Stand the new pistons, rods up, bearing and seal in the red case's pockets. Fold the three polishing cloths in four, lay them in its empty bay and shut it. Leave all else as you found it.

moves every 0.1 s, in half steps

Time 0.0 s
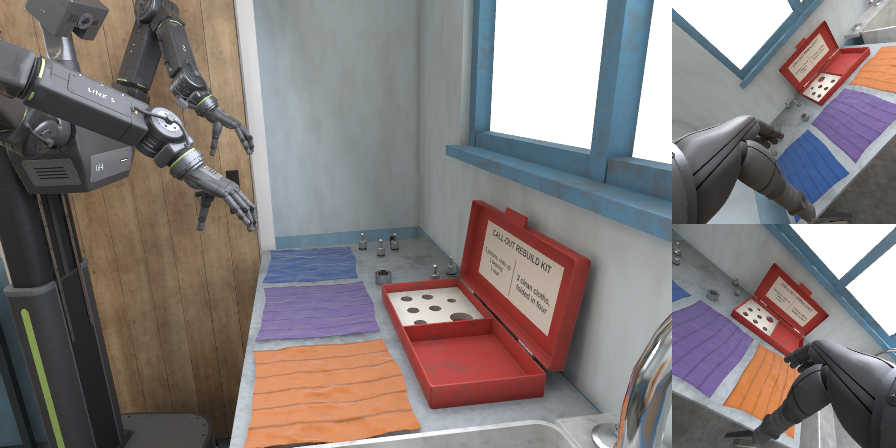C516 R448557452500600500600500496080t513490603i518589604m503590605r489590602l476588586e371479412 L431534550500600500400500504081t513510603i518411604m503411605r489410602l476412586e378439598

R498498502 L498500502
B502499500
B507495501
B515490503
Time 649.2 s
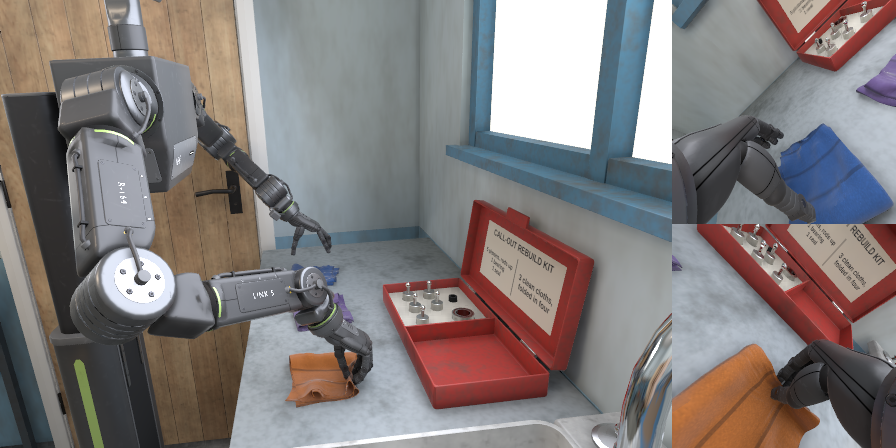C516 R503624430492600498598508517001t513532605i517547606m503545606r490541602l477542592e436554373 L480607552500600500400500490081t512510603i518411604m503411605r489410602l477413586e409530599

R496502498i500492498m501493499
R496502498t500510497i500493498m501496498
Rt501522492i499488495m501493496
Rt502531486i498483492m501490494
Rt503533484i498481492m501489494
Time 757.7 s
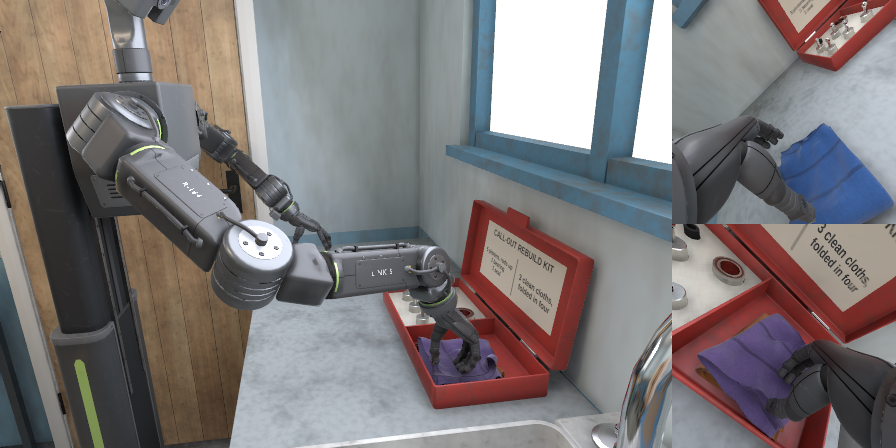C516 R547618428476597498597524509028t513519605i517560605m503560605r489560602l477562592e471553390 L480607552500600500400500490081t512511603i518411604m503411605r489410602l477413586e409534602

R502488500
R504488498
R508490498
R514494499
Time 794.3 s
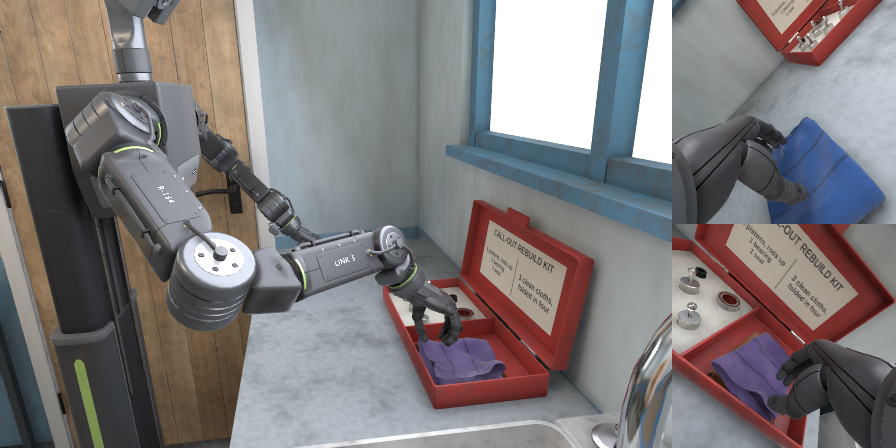C516 R541606429500600500600500510020t513523605i518555605m504556605r489556602l477558592e461553377 L480618549501600500400501500061t513494605i517422606m503420605r489420602l477417589e409540599

L498522498
L498520498
L498520498
L500516498
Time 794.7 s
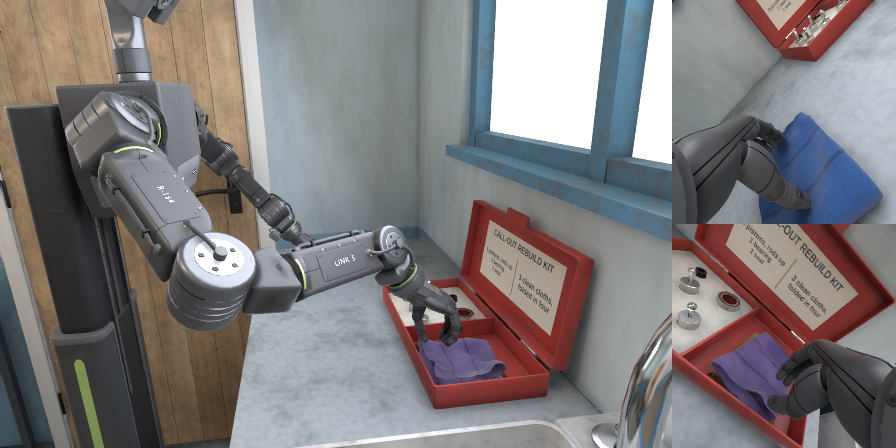C516 R541606429500600500600500510020t513523605i518555605m504556605r489556602l477558592e461553377 L480622549501600500400501500067t512501605i518421606m503420605r489420602l477419590e409543598

L500510498
L498506500m500501500r500502500
L498506500t500494500i500503500m500502500r500506500l500505502
L498506500t501487501i500506501m500504500
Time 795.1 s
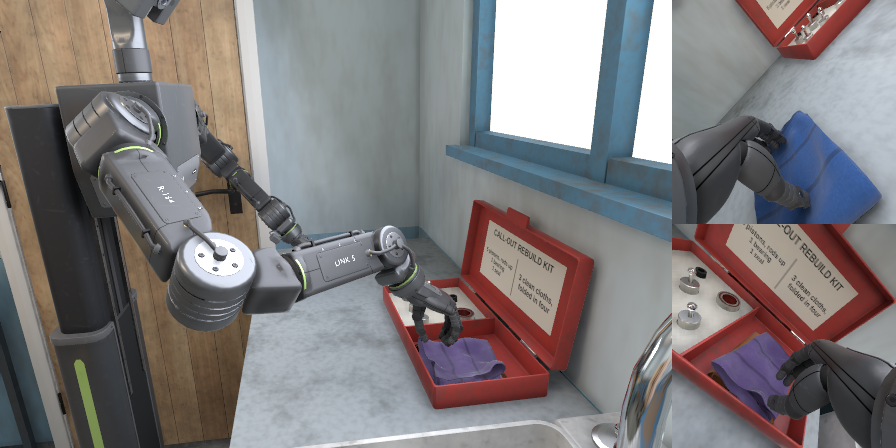C516 R541606429500600500600500510020t513523605i518555605m504556605r489556602l477558592e461553377 L480623549501600500400501500063t513497605i517423606m503422605r490424602l477422591e409544597

L498506498t501486500i500508500m500505500r500504500
Lt500493500i500505500r500503500l500503501
L498502496t500499499m500503500r500504500l500504500
L498502492500504498500i500502499m500504500r500506500l500506500
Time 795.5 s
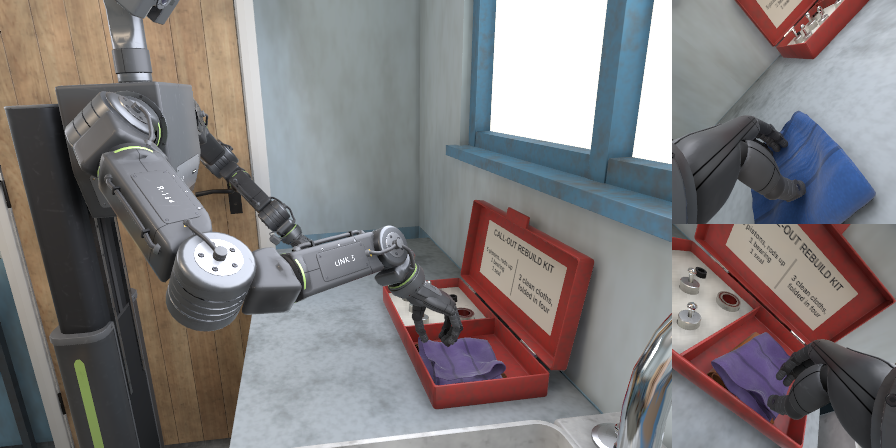C516 R541606429500600500600500510020t513523605i518555605m504556605r489556602l477558592e461553377 L480624549502600500400502500049t513489605i517428606m503426605r490429602l477428592e409545597

L499502488500510498500m500504500r500506500l500505500
L501502478500518500500i500502500m500504500r500505500l500504500
L502500470500524500500i500502500m500504500r500504500l500504500
L502500466500528500500r500503500
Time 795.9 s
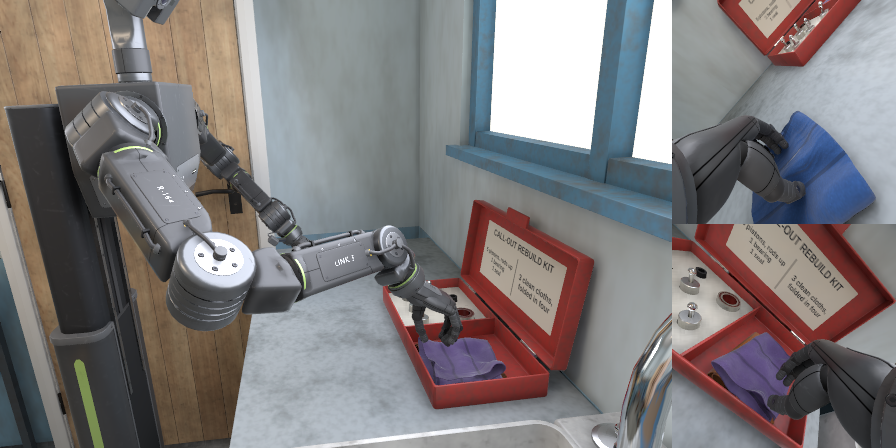C516 R541606429500600500600500510020t513523605i518555605m504556605r489556602l477558592e461553377 L481624545502600500401502511046t512490605i517431605m503431605r490435602l477434592e410545597

L502500464500528500500r500503500l500502500
L504500464500528500500i500501500m500502500l500502500
L504500464500528500500
L504500464500528500500r500501500
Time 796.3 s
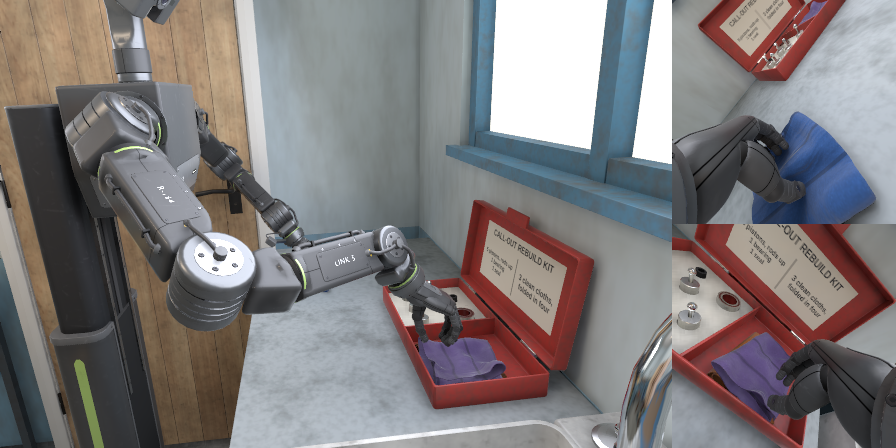C516 R541606429500600500600500510020t513523605i518555605m504556605r489556602l477558592e461553377 L481624540502600500404502527045t512490605i517433605m503433605r490437602l477436592e413546596

L502500464500530500500t500499500m500501500r500501500l500501500
L502500464498530500500
L502500466498528500500r500501500
L504500466500528500500
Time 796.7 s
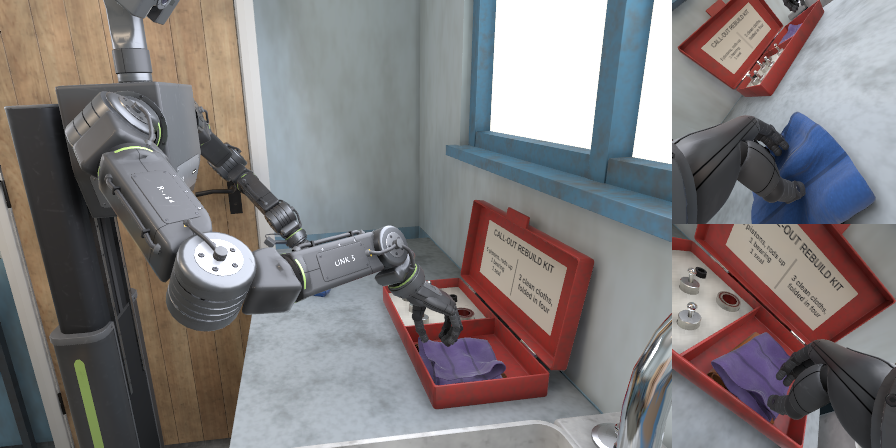C516 R541606429500600500600500510020t513523605i518555605m504556605r489556602l477558592e461553377 L482624534502600500410502543044t512490605i517433605m503433605r490438602l477437592e416547595

L504500464500528500500
L504500464500528500500
L502500466500528500500
L502500466500528500500
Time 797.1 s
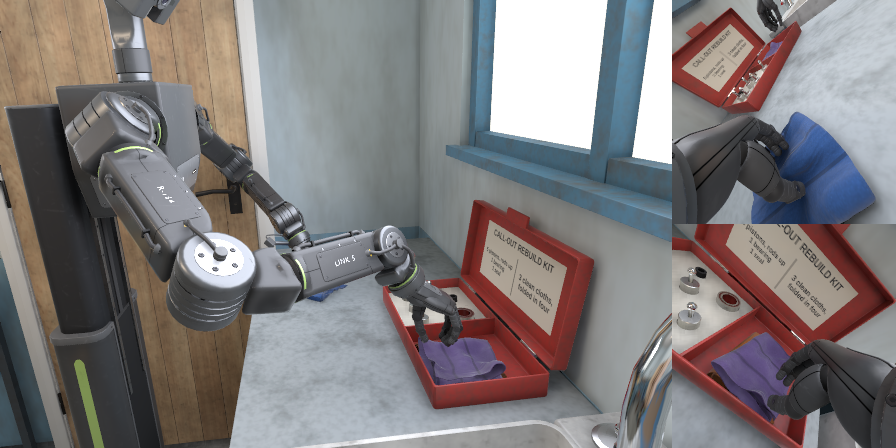C516 R541606429500600500600500510020t513523605i518555605m504556605r489556602l477558592e461553377 L483624528502600500418502557044t512490605i517433605m503433605r490439602l477437592e420548594

L502500466500528500500
L504500464498528500500
L504500464498528500500
L504500466500528500500
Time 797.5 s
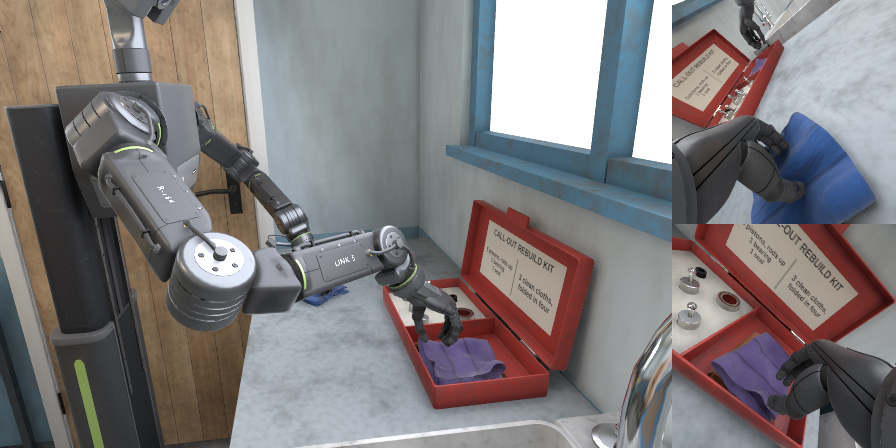C516 R541606429500600500600500510020t513523605i518555605m504556605r489556602l477558592e461553377 L484624522501600499429502570044t512490605i517433605m503433605r490439602l477437592e426548593

L502500466500528500500
L502500466500528500500e545494488
L502502464500530500500
L502502464500528500500
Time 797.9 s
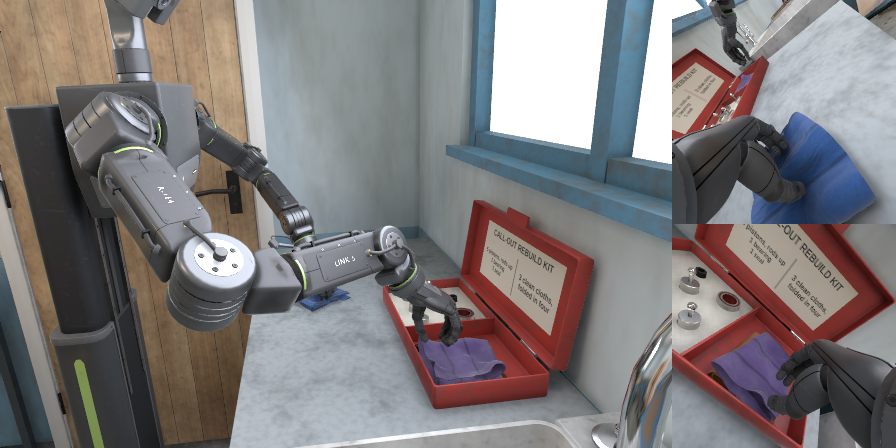C516 R541606429500600500600500510020t513523605i518555605m504556605r489556602l477558592e461553377 L484624516501600499442502581044t512490605i517433605m503434605r490439602l477437592e433547591

L502500464500528500500
L502500466500528500500
L504500466500528500500
L504500466500528500500
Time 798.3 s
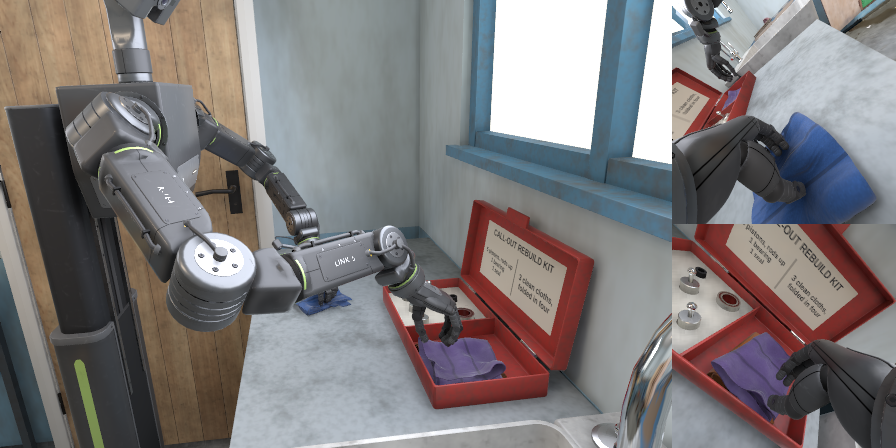C516 R541606429500600500600500510020t513523605i518555605m504556605r489556602l477558592e461553377 L485624510501600499456502590044t512490605i517433605m503434605r490439602l477437592e440546588

L504500464500528500500
L502500464500528500500
L502500464500528500500
L502500466500528500500
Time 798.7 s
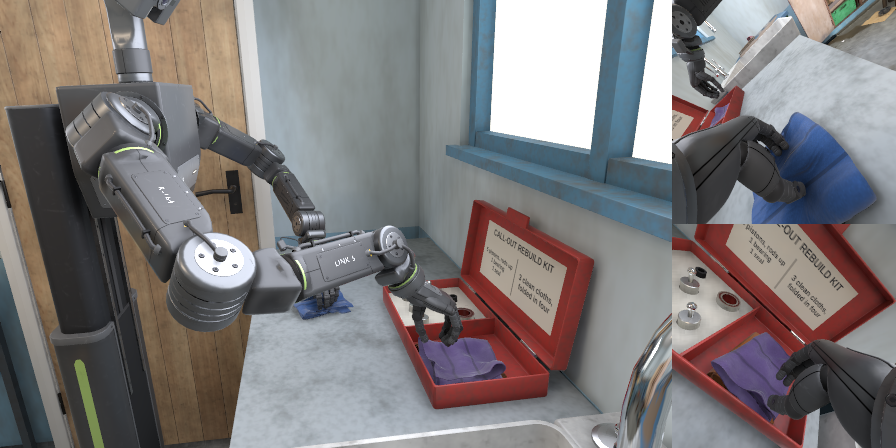C516 R541606429500600500600500510020t513523605i518555605m504556605r489556602l477558592e461553377 L486624504501600499472502596044t512490605i517433605m503434605r490439602l477437592e447545584

L502500466500528500500l500501500
L504500466498530500500
L504500466500528500500
L502500468500526500500
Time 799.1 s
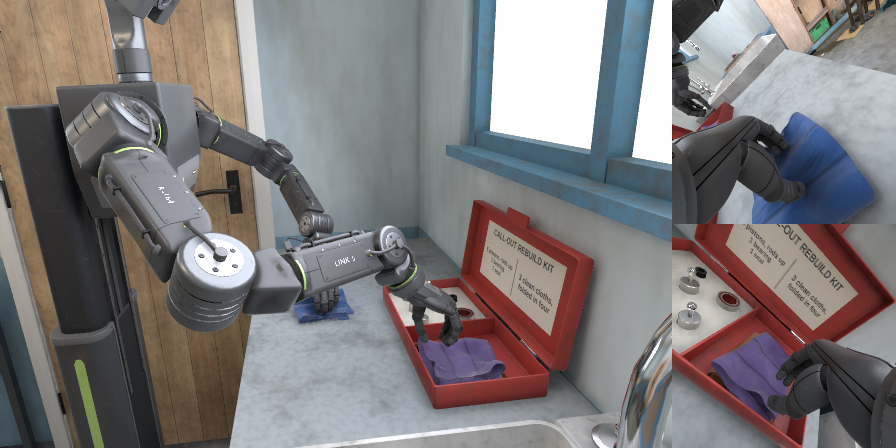C516 R541606429500600500600500510020t513523605i518555605m504556605r489556602l477558592e461553377 L487624498501600498488502599044t512490605i517433605m503434605r490439602l477437592e453544579

L503500472500522500500
L499500480500516500500
hold
hold
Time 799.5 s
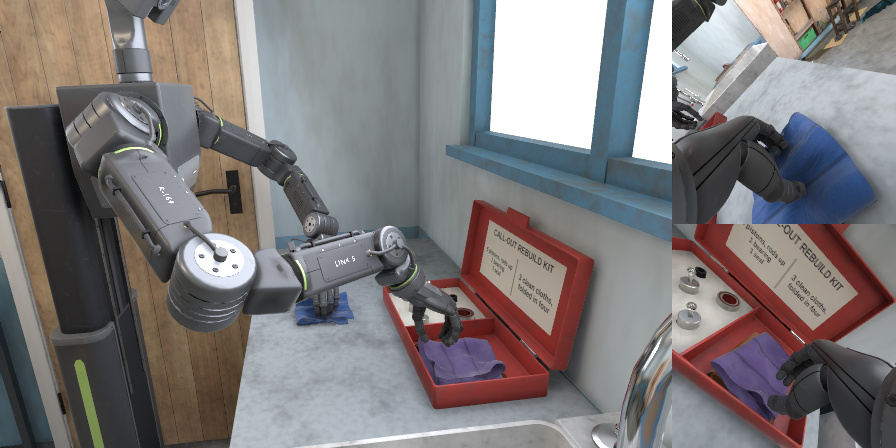C516 R541606429500600500600500510020t513523605i518555605m504556605r489556602l477558592e461553377 L487624495501600498497502600044t512490605i517433605m503434605r490439602l477437592e456545576

hold
R498498500
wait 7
Lt501500500m500499500r500498500l500498500
Lt500505500i500493501m500493501r500491501l501493500
L498498500t500511500i500487501m500487501r500483500l500486499
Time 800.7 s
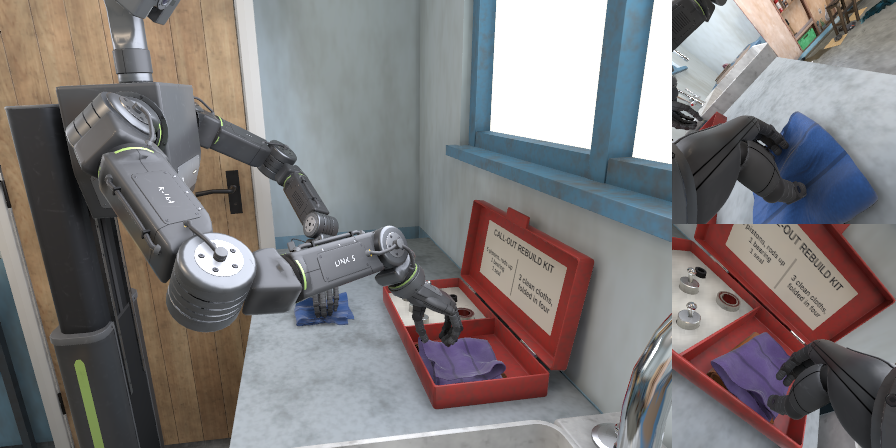C516 R541606429500600500600500510020t513523605i518555605m504556605r489556602l477558592e461553377 L487624495501600498497502600050t513492605i517430606m503430605r490433603l477432592e456545576

Lt500512500i500487500m500487500r500483500l500485498
L498498500t500510500i500490499m500489500
Lt500504500i500494499m500492500l500495498
Li500498500m501495500l500497499
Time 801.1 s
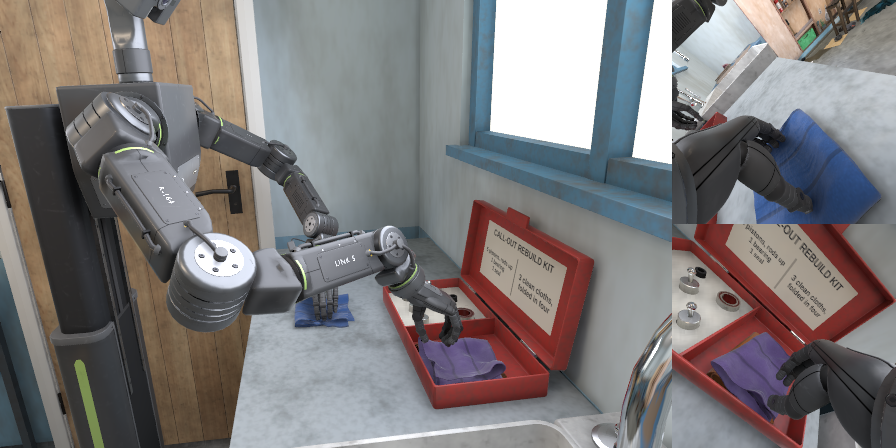C516 R541606429500600500600500510020t513523605i518555605m504556605r489556602l477558592e461553377 L487623495501600498497502600074t512504605i517417605m503417606r490419603l477419589e456545576

L498498500i500501500m501498499r500501499l500499500
L498494500t500491501i500506501m500504500r500504500l500503501
L498490500t501480501i500511501m500507500r500504500
L498484500t501476500i500513501m500508500e506488502
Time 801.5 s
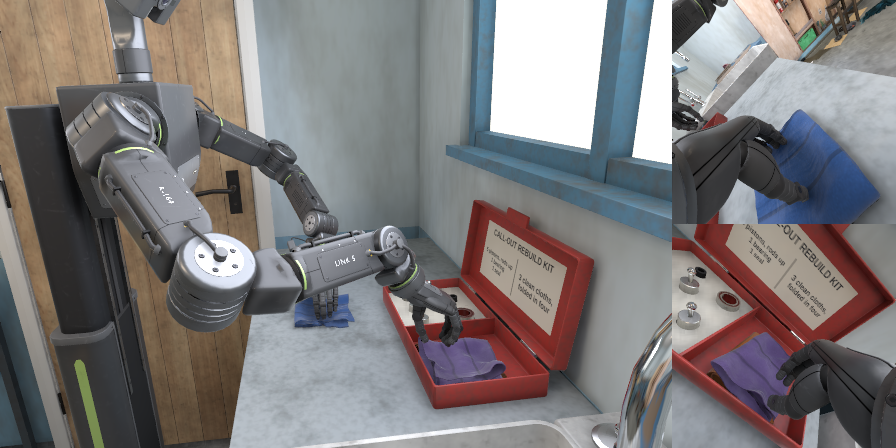C516 R541606429500600500600500510020t513523605i518555605m504556605r489556602l477558592e461553377 L487623495501600498497502600060t513494606i517423606m504420605r490422602l477421590e456545576

L498478500t500509499i500495499m500499500r500496500l500496499
L498472502
L496470502
L498476502
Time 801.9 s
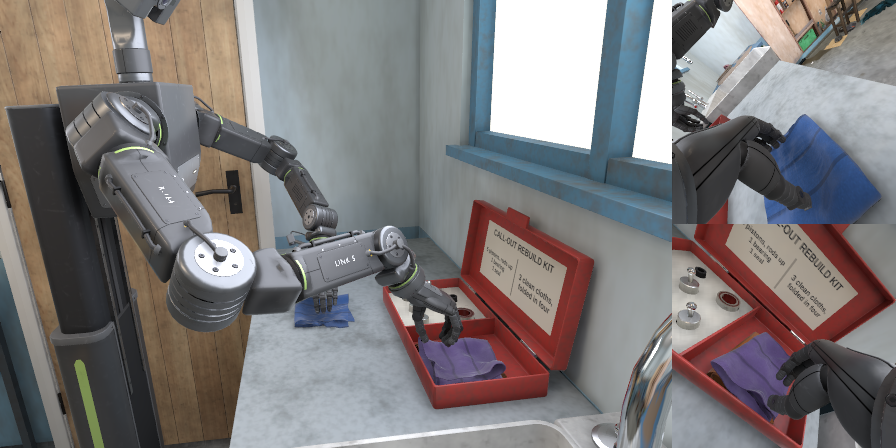C516 R541606429500600500600500510020t513523605i518555605m504556605r489556602l477558592e461553377 L487618495501600498497502600071t513502605i517419605m504419605r490418602l476418589e457542577

L498486502t500502499m500499500
hold
hold
hold
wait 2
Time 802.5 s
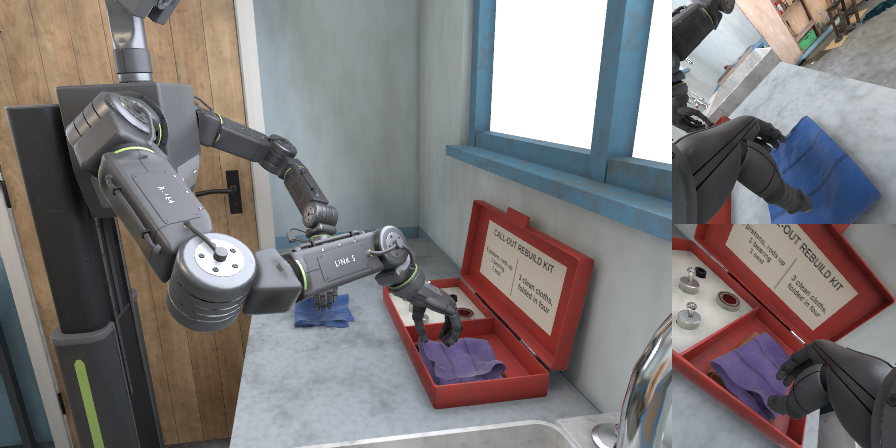C516 R541606429500600500600500510020t513523605i518555605m504556605r489556602l477558592e461553377 L487617495501600498497502600072t513503604i517418605m504418605r490418602l476418589e457541578

R492490504500498500500t500495500i500506500m500506500r500506500l500506500 L498494502500498500500
R488482509500494500500t500489500i500511500m500511500r501510500l500511500 L496488506500494500500
R483476515500490500500t500484500i500516500m500515500r501515500l500515500 L497480510500492500500
R481474519500488500500t500483500i500517500m500516500r500513500l500516498 L495474512498490500500
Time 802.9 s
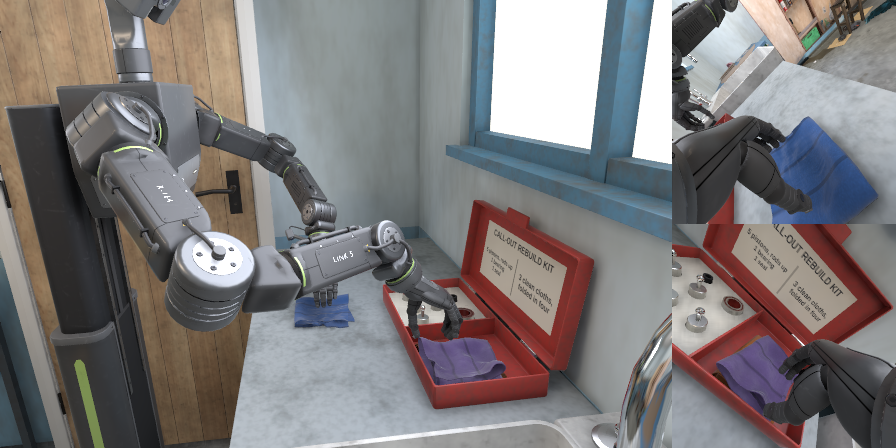C516 R540603430500600500599500513046t513510605i518569605m504569605r490569603l476572592e461552376 L487615496501600498494502600072t513503604i517418605m504418605r490418602l476418589e456540579

R477474523502484500500t500487500i500512500m500512500r500513500 L497472516500488500500
R473478527502480500500e503486490 L495472518500488500500
R466486538502472500500 L495476522500486500500
R458490546500464500500m500501500 L493480524500484500500
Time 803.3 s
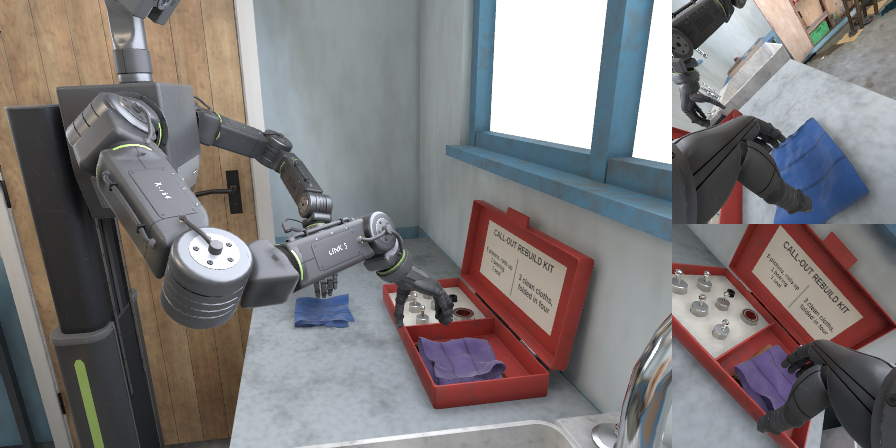C516 R535600436500600501597500526065t513500605i518578605m504578605r490579603l476579590e460550375 L486611500501600498486502599072t513503604i517418605m504418605r490418602l476418589e453538583

R455494552500460500500 L492484532498480500500
R453496557500458500500 L490488541498476500500
R451496559502458500500 L489488551498474500500
R451496559502456500500 L487488555500472500500
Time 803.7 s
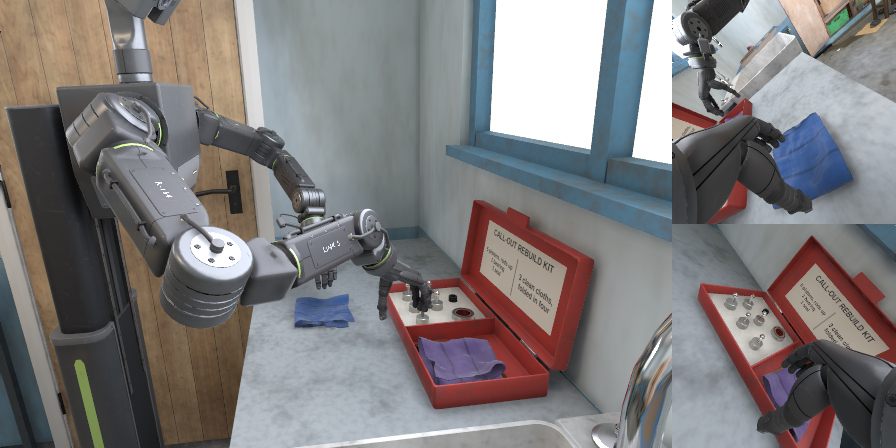C516 R528599445500600501587499549066t513500605i518578605m504578605r490579602l476579590e461550374 L485609507501600497472503596072t513503604i517418605m504418605r490418602l476418589e447536589

R453496557502456500500 L487488557500470500500
R451498557502456500500 L487488557500470500500
R453498557502458500500 L487488557500468500500
R453500557500458500500 L487490557500468500500
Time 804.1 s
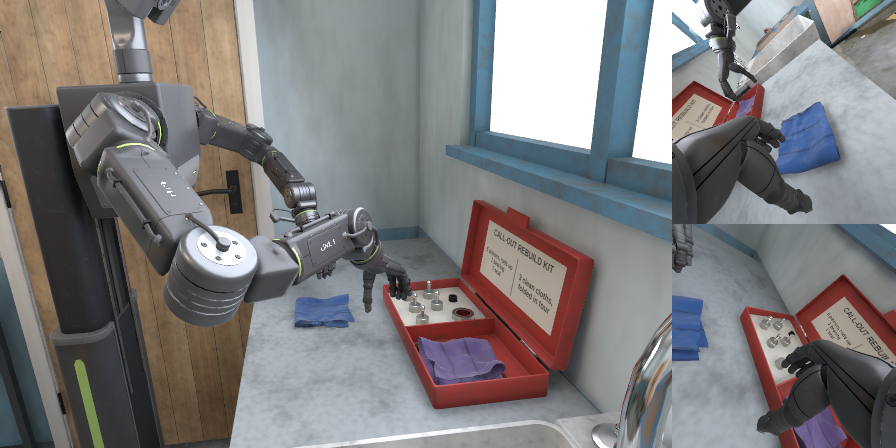C516 R520599455500600501572499570066t513500605i518578605m504578605r490579602l476579590e462550375 L483607517501600497455503589072t513503604i517418605m504418605r490418602l476418589e437533595

R453500557500460498500 L487488557500468500500
R453504555502460500500 L485488557500470500500
R455506554502464500500 L487488557500470500500
R455508552500466500500 L487490555500472500500
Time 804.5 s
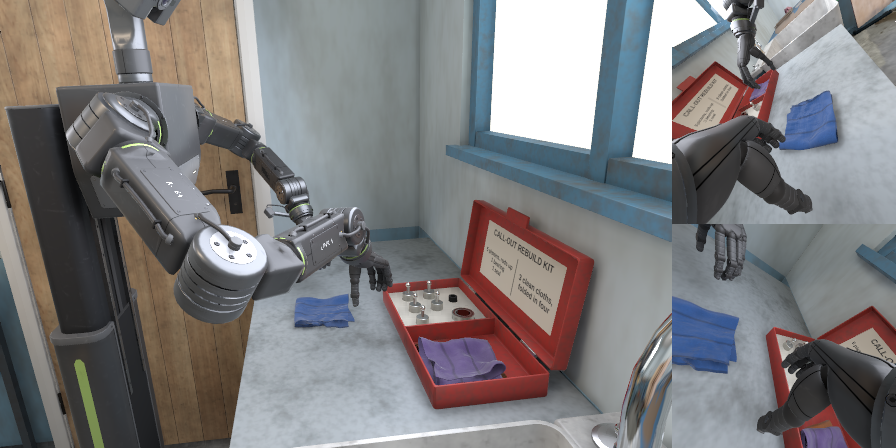C516 R512600465501600502554498584066t513500605i518578605m504578605r490579602l476579590e464551378 L482605527502600497440503580072t513503604i517418605m504418605r490418602l476418589e428530600

R457510552500468500500 L489492549500474498500
R457512550500468500500 L488492543500476498500
R457512550500468500500 L490494537500480500500
R457514550500470500500e518506531 L492496530500484500500
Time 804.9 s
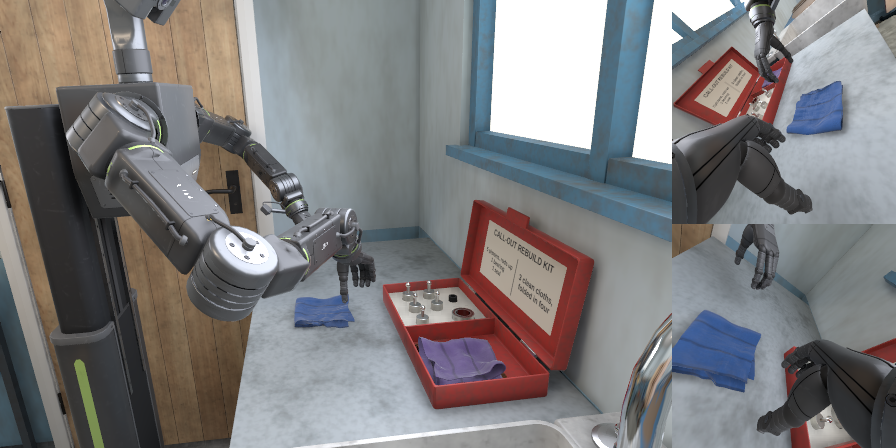C516 R505602474501600501537499593066t513500605i518578605m504578605r490579602l476579590e466553383 L480604534502600498429503571072t513503604i517418605m504418605r490418602l476418589e420527602

R457514550500470500500 L493496528500486500500
R457514550500468502500 L493496526500488498500
R457512550500468500500 L493498526500488498500
R455512552502468500500 L491498526500488500500
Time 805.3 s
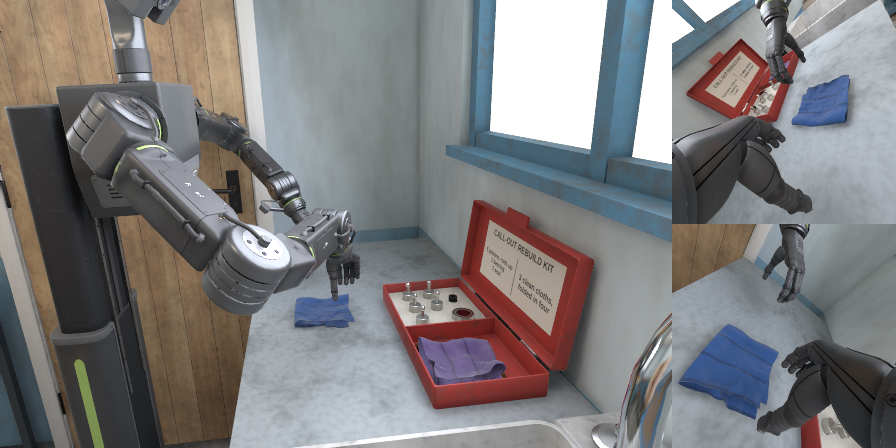C516 R498605483500600501519499598066t513500605i518578605m504578605r490579602l476579590e469554389 L479603539503600497424504565072t513503604i517418605m504418605r490418602l476418589e416525603

R455514550502468500500 L493500526500488500500
R457514550500470500500 L493498526500488500500
R460514546500470500500 L493498526500488498500
R464516542500472500500 L493498526500488498500
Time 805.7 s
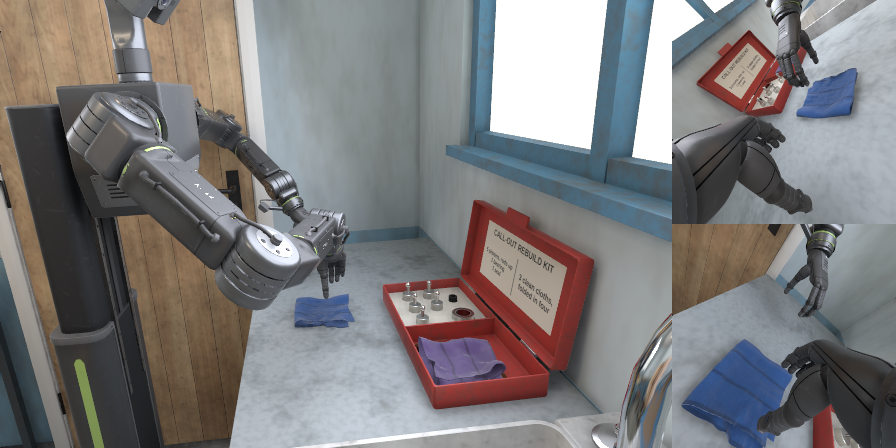C516 R491608492500600501501499600066t513500605i518578605m504578605r490579602l476579590e472556396 L478603544504600497420505559072t513503604i517418605m504418605r490418602l476418589e413522604

R472520530500480500500 L493500526500488498500
R479526519 L493500526500488500500
R486530509 L491500526500488500500
R492532502502498500500 L493498526500488500500
